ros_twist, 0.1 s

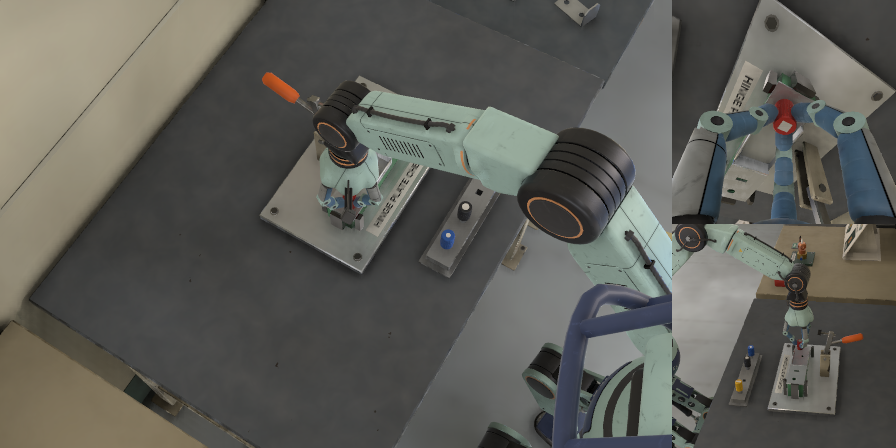R 547 11 86, 1 0 -100, 100 10 1, 16, tips 0 -15 145, 14 8 146, -14 8 145. Base. Camera 157 486 1314, 28 -31 -91, -80 -59 -4

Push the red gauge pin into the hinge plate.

twist: {linear: {x: -0.002, y: 0.004, z: -0.024}, angular: {x: 0.00, y: 0.00, z: 0.00}}
gripper: {position: 0.001}
thumb: {thumb_x: 0.000, thumb_y: 0.000, thumb_z: 0.000}
index: {index_x: 0.000, index_y: 0.000, index_z: 0.000}
middle: {middle_x: 0.000, middle_y: 0.000, middle_z: 0.000}
cmd_vel: {linear: {x: 0.000, y: 0.000}, angular: {z: 0.00}}
